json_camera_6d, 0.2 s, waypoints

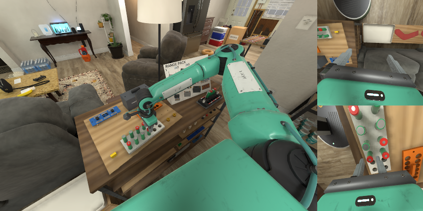R -56 122 597, 0 71 70, -59 -57 58, 36. L -472 116 212, 0 71 71, -89 33 -33, 110. Base. Head -28 45. Camera 599, 0 -71 -71
{"right": {"position": [-0.056, 0.122, 0.597], "rotation": [-0.809, 0.413, -0.418, -0.587, -0.569, 0.576], "gripper": 0.036}, "left": {"position": [-0.472, 0.116, 0.212], "rotation": [0.463, 0.627, -0.627, -0.887, 0.328, -0.327], "gripper": 0.110}, "base": [0.000, 0.000, 0.000], "head": [-0.481, 0.785]}

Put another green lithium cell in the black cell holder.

{"right": {"position": [-0.056, 0.133, 0.608], "rotation": [-0.810, 0.413, -0.417, -0.587, -0.569, 0.576], "gripper": 0.036}, "left": {"position": [-0.472, 0.116, 0.212], "rotation": [0.463, 0.628, -0.626, -0.887, 0.327, -0.327], "gripper": 0.110}, "base": [0.000, 0.000, 0.000], "head": [-0.479, 0.785]}
